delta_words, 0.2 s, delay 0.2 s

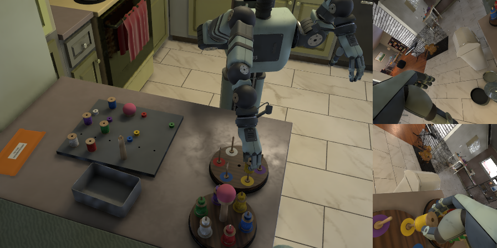R 198 795 738, -2 100 -1, 17 -1 -99, 25, tips 13 20 104, 20 58 105, 6 58 105, -8 36 47. L 513 630 990, 0 100 0, -38 0 92, 81, tips 13 10 103, 18 -89 104, 3 -89 105, -11 -90 102. Base. Camera 910, 0 66 75, 100 0 0

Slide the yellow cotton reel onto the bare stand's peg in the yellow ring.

R right 1 down 44 close 15t501509498i499496499m500495498r500500500 L right 0 B500500500
